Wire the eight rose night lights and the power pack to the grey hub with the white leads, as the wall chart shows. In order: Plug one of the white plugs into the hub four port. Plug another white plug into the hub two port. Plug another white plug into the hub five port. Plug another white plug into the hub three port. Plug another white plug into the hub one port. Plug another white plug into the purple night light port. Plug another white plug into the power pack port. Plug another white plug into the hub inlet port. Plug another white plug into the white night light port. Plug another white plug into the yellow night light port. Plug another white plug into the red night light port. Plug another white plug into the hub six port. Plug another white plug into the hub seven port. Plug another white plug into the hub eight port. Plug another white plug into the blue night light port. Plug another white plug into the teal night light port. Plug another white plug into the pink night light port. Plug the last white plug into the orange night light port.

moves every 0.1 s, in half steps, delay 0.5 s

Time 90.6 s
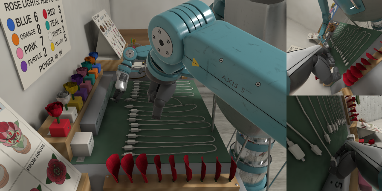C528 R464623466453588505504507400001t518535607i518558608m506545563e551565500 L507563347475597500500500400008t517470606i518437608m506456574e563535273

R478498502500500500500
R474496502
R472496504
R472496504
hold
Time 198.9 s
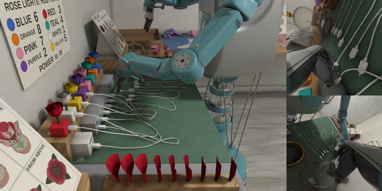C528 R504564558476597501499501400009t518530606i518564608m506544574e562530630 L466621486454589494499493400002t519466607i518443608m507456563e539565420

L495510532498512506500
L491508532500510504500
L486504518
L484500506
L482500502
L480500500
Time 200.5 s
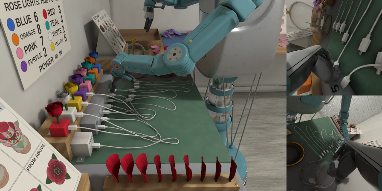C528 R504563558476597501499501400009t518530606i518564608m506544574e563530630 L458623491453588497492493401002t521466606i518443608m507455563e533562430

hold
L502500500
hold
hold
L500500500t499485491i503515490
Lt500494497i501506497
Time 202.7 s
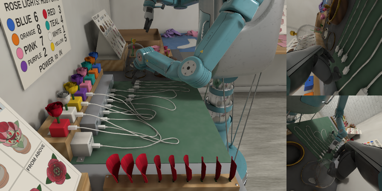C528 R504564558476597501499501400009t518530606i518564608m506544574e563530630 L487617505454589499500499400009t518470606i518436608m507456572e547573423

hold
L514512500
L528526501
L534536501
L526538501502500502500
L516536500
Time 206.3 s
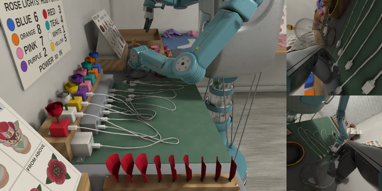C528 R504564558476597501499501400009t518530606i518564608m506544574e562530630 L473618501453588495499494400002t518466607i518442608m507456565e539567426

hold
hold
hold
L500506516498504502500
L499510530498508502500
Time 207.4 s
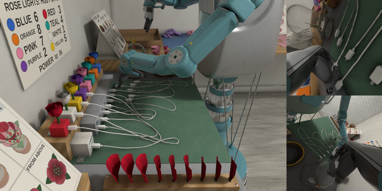C528 R504564558476597501499501400009t518530606i518564608m506544574e563530630 L465623504452588495496492400002t518466607i518442608m507455563e535565434

L476498498
L472498497
L472496495
L472496495
hold
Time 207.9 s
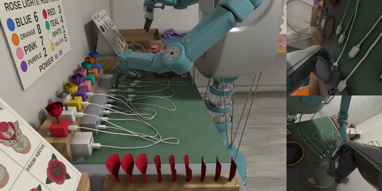C528 R504563558476597501499501400009t518530606i518564608m506544574e563530630 L461624505453588495496492400002t519466607i518442608m507455563e532563437

L482498496
hold
hold
L494500496
L504500498
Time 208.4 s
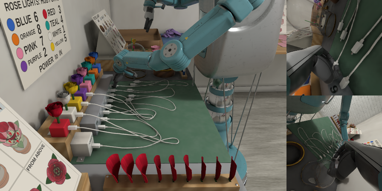C528 R504563558476597501499501400009t518530606i518564608m506544574e563530630 L458623505453588495496492400002t521466606i518442608m507455563e531561440

L506500498
hold
hold
hold
hold
Lt500489494i502511494
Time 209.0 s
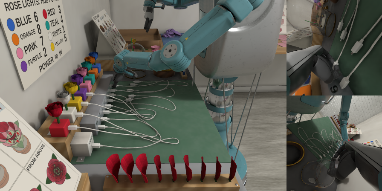C528 R504564558476597501499501400009t518530606i518564608m506544574e562530630 L459623504452587495496492400002t521465607i518442608m507455563e531562439

L500502500t501500500i500501500
Lt500501500i500499500
L500500500t500502500i500498500
Lt500502500i500498499
L504498500t500503501i500497499
L526488501t500504500i500496500
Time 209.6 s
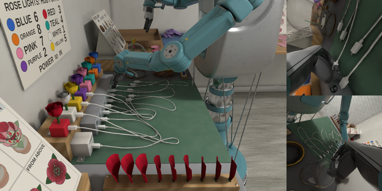C528 R504564558476597501499501400009t518530606i518564608m506544574e563530630 L459623504452588495496492400002t520465607i518442609m507455563e531562439

L550480503502500500500t499502500i499496500m500501503
L572474515506500498500t498500499m500501507
L585476528508500498500i500500499m500502507
L579482536510500498500m499500506
L563490537508500498500t499500500m499500505
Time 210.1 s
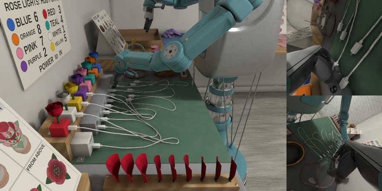C528 R504564558476597501499501400009t518530606i518564608m506544574e563530630 L461623505452588495496492400008t520469607i518438608m507455563e532563437

L545496531506500498500
L531498525
L514500514
hold
L500500500
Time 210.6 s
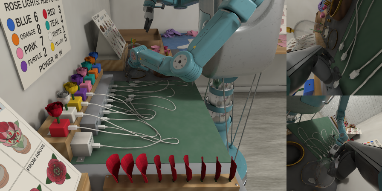C528 R504564558476597501499501400009t518530606i518564608m506544574e563530630 L480617512453588501496499400008t518470606i518436608m506457572e541570430

hold
hold
hold
L500522500506502498500
L500544500510502498500
L500550500
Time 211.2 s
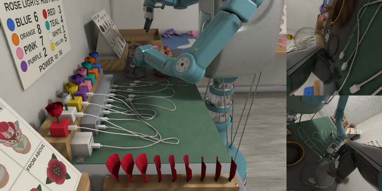C528 R504564558476597501499501400009t518530606i518564608m506544574e563530630 L484617515454589502496500400008t518470607i518436608m506457574e543571431

L500538500
L500526490
L500514482
L500508484
L500506492500500500500
hold
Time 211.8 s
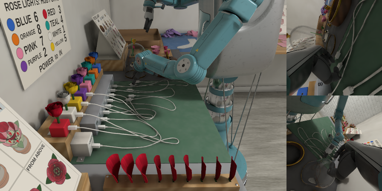C528 R504564558476597501499501400009t518530606i518564608m506544574e562530630 L484625515455589506495505400008t518470607i518436608m506457574e544573432

Li500500501
hold
hold
L500500500
L500498500
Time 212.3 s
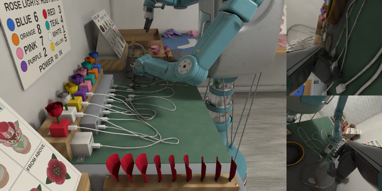C528 R504564558476597501499501400009t518530606i518564608m506544574e562530630 L484627513454589507495506400008t518470607i518437607m506457574e545573430

hold
hold
hold
hold
L500498500
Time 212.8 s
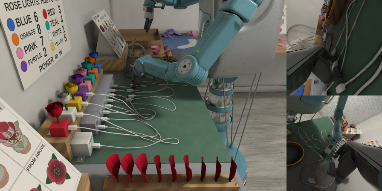C528 R504564558476597501499501400009t518530606i518564608m506544574e563530630 L484627513454589507495506400008t518470607i518437608m506457574e545573430

hold
L500498500
hold
hold
hold
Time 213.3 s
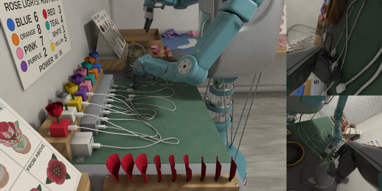C528 R504564558476597501499501400009t518530606i518564608m506544574e563530630 L484627513454589507495505400008t518470607i518436608m506457574e545573430

Lt500495500i501506500
hold
Li501506500
Lt500501500i500501499
Lt500495496i501508495m500500499
Lt502486491i503515490m501500497
Lt502480488i504519487
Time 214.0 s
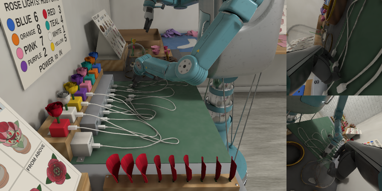C528 R504564558476597501499501400009t518530606i518564608m506544574e563530630 L484627513454589507495505400003t518466607i519440609m506457574e545573430

Li504519487m500500497
L498484500m500500497
L492454500498498500500t502479487i504520487m500500497
L478440500492498500500m500500497
L460450501484496500500
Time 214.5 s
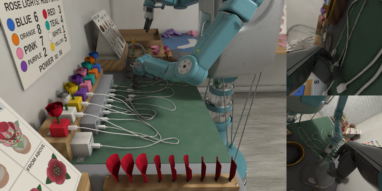C528 R504564558476597501499501400009t518530606i518564608m506544574e563530630 L484627513454589507495505400002t518466606i518442607m507457571e545573430

L442474501482494498500m500500497
L434500501488496498500
L440518501494498500500
L456528499m500499498
L476524498
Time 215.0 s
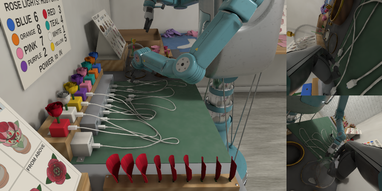C528 R504563558476597501499501400009t518530606i518564608m506544574e563530630 L479617512454589501497499400002t518467607i519443608m506457567e540569431

hold
L498502500
hold
hold
hold
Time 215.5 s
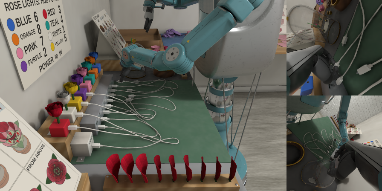C528 R504564558476597501499501400009t518530606i518564608m506544574e562530630 L466621512455589494499493400002t518467607i519444608m507456564e533564440

L496506518500500498500
L493510532498498494500
L491508530
L488502516
L484500506
L482500502
L480500500
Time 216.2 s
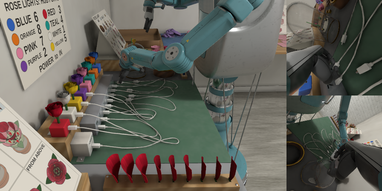C528 R504563558476597501499501400009t518530606i518564608m506544574e562530630 L466622514456589494499493400002t518467607i519444608m507456563e532563444

L480498500
L478498498
L474498497e484478512
L472498497e482476512
L472498495e486478512
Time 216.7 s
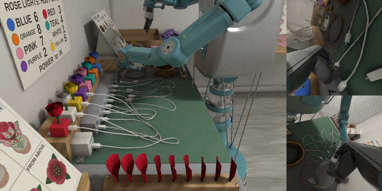C528 R504564558476597501499501400009t518530606i518564608m506544574e562530630 L462623518457590493500492400002t518467607i519444608m507456563e530560450

hold
hold
hold
L494500496
L504500498
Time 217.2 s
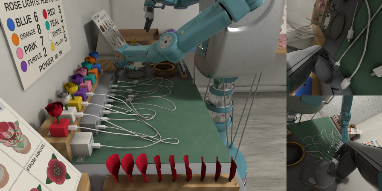C528 R504563558476597501499501400009t518530606i518564608m506544574e563530630 L458622518458590493499492400002t521467607i519444608m507456563e527556453

L506502498
hold
hold
hold
hold
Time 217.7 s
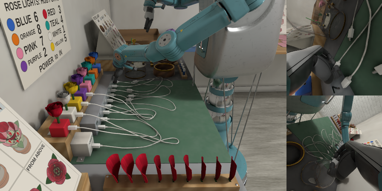C528 R504563558476597501499501400009t518530606i518564608m506544574e562530630 L458622518457590493499493400002t521467607i519444608m507456563e527557452

L502500500t500488494i502511494
L500500500t500501500i500501500
Li499499500e496494496
Lt500502500i499498500
L500502498t500503500i499497500
L504498500t500503500i500497500
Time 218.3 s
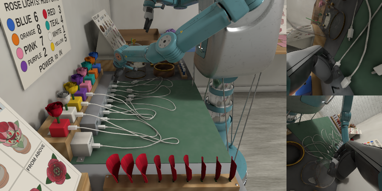C528 R504564558476597501499501400009t518530606i518564608m506544574e562530630 L458622518457590493500493400002t521466608i519444608m507456563e528557451

L530482497t499504500i499494500m500501504e501508458
R498504496 L560464491t498501499i499495499m500501507e506514422
R491520470 L573446463502500496500m500501507e512514396
R485542438500500502500 L571432437504500494500t498499499m500500506e520512390
R476560412498498504500 L558426417504500492500e522502388
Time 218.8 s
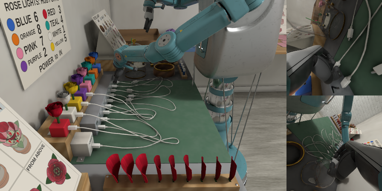C528 R504564558476597501499501400009t518530606i518564608m506544574e562530630 L459622517457590493500492400006t520469608i518441609m507456563e527556451

R474570399498498508500 L548426407502500490500m500499503e522486392
R472574395498498510500 L544426401502502490500i500501500
R472574393498496512500 L542426401504502490500
R474576393496496512500 L542428401504500490500
R474576393496496514500 L542428401502500490500
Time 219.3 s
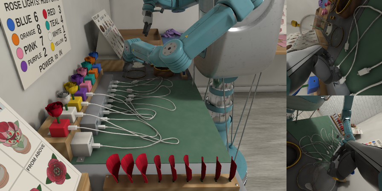C528 R501571547475597500499500400009t518530606i518564608m506544574e555538624 L475608506459591495500494400009t518470606i518436608m507457572e531559425

R472576393496496514500 L544426401502500490500
R472576393496496514500 L542426401504500490500
R472576393496498514500 L542426399504500490500
R472574395496498512500 L542428401502500490500
R476568402496498510500 L538434413502502492500
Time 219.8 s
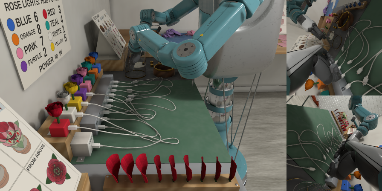C528 R493591519466594497502498400009t518530606i518564608m506544574e544555604 L487589481466594498499497400009t518470606i518436608m507456574e539550399

R478560416496498508500 L531444427502502494500
R483544438498498506500 L523458446
R487530460 L515472464
R494516482 L508486482500500498500
R498506494
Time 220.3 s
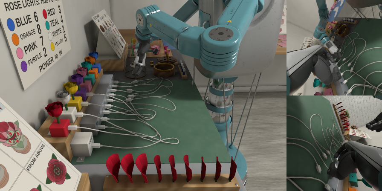C528 R486610491457590494505496400009t518530606i518564608m506544574e539566579 L499570456473596500498500400009t518470606i518436608m507456574e553535379

hold
hold
hold
R498522502
R498544502500502502500
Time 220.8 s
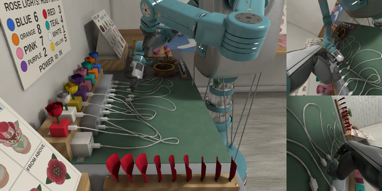C528 R483617481455589493507495400009t518530606i518564608m506544574e539567569 L502564448475597501498500400009t518470606i518436608m507456574e560529373

R500550502
R502542502
R500524508498500500500
R498510514
hold
hold
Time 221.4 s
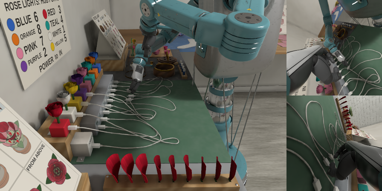C528 R483623481454588493506495400009t518530606i518564608m506544574e540569567 L502564448475597501498500400009t518470606i518436608m507456574e560529373

R500500500
hold
hold
Rt500505500i500495500
hold
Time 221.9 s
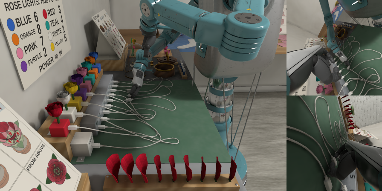C528 R483627483454588492506494400009t518530606i518564608m506544574e541569568 L502564448475597501498500400009t518470606i518436608m507456574e560529373

Ri500495500
Ri501495500
Rt500500498i501496498
Rt501509494i502488493m500500498
Rt502518489i503482488m500500497
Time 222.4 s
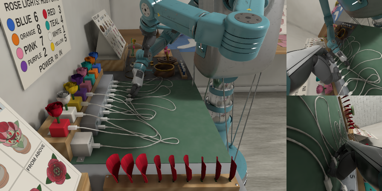C528 R483627483454588492506494400006t518532606i518562608m506544574e541569568 L502564448475597501498500400009t518470606i518436608m507456574e560529373

Rt502520489i504481488m500500497
R498482504m500500497
R494450510502500500500t503521488i504480487m500500497
R479426530508502500500t503521487i504480486m500500497
R459422559514504500500m500500497
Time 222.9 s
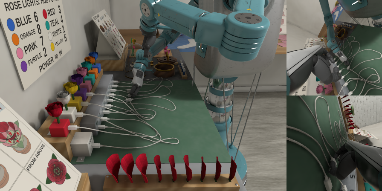C528 R483627483454588492506494400002t518534606i518558607m506544573e541569568 L502564448475597501498500400009t518470606i518436608m507456574e560529373

R446432583520504500500
R438440595524506500500m500500497
R436446599524506500500
R436448597522506500500
R432456589518504500500m500501498
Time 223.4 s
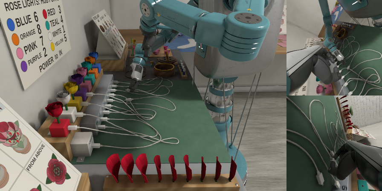C528 R480616488454588496505498400002t517534607i518557609m506544568e537565574 L502564448475597501498500400009t518470606i518436608m507456574e560529373

R430470575512502500500
R435488553508502500500
R449504527
R466510509
R486506500
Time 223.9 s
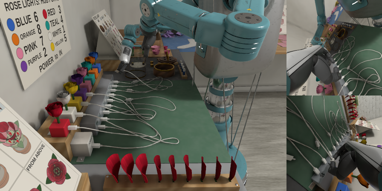C528 R464601514454587515500517402002t518534607i518557609m506544564e529552584 L502564448475597501498500400009t518470606i518436608m507456574e560529373

hold
hold
hold
hold
hold
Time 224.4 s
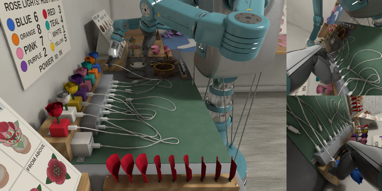C528 R450600523454587520499522403002t518534607i518557609m506545563e525548580 L502564448475597501498500400009t518470606i518436608m507456574e560529373

R498508484500496500500
R493516468498494498500
R489514468
R488506482
R486502494
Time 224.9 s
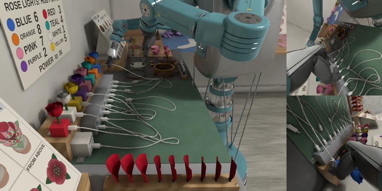C528 R450600523454586520499522403002t518534607i518557609m506545563e526548581 L502564448475597501498500400009t518470606i518436608m507456574e560529373

R482500498
R480500500
R480500500
R478498502
R474496505
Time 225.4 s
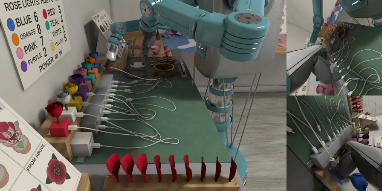C528 R448603518454587518502521402002t518534607i518557609m506545563e524548573 L502564448475597501498500400009t518470606i518436608m507456574e560529373

R472498507
R474498507
R478500506
hold
L498500500
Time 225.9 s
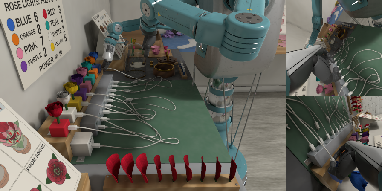C528 R444602517455587518502521402002t520534607i518557608m506545563e522545568 L503564448475597501498500400009t518470606i518436608m507456574e560529373

hold
hold
R496500504
R502500504
R504500504
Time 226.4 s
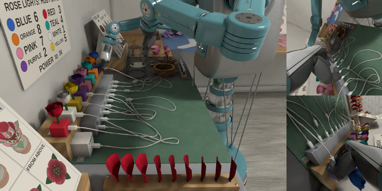C528 R442602517454587518502521402002t522534606i519557608m506545563e521544566 L503564448475597501498500400009t518470606i518436608m507456574e560529373

hold
R502502502
hold
hold
Rt500511494i502489494 L488528512
R500502502t501500500i500499500 L477560528500496502500
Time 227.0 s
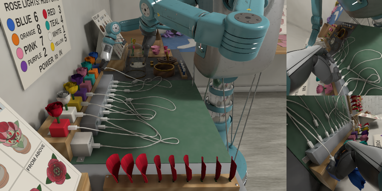C528 R442602518454587518502521402002t521534607i518557609m506545563e521545568 L502564448475597501498500400009t518470606i518436608m507456574e559529373

Rt500499500i500501500 L467586541500490506500
R498500502t500498500i500502500 L461600547500484512500
Rt500497500i500502499 L459608551498480516500
R504498500t500497500i500503500 L459608553498476518500
R532490497t499497500i499506499m500499504 L459608553496476520500
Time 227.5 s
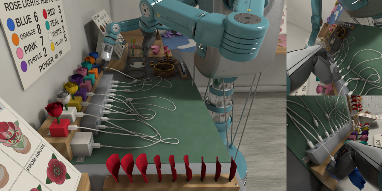C528 R442602518454587518502521402002t520534607i518557609m506545563e521545568 L501568449475597501498500400009t518470606i518436608m507456574e557533376

R564480497500500498500t498499500i499504500m500498507 L461606553496478520500
R594476500496500496500i500502499m500498507e530520585 L465596549498480516500
R612478504494500494500t498501500m500500506 L469582541498484512500
R622482508492502490500m500501504 L477562530498490508500
R622484512492502488500m500501503 L482542520498494506500
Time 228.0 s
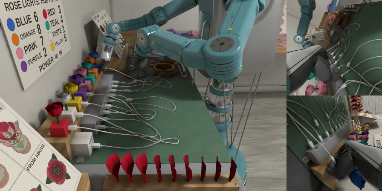C528 R443602518454587518502522402007t521530607i518561609m506545563e522546571 L490594461465594495515500401009t518470606i518436608m507456574e553551387

R620484516492502488500i500499500 L490522508
R615480524490502488500m500500501
R597462546490504488500 L500500500
R573444569490504488500
R546430585490502488500
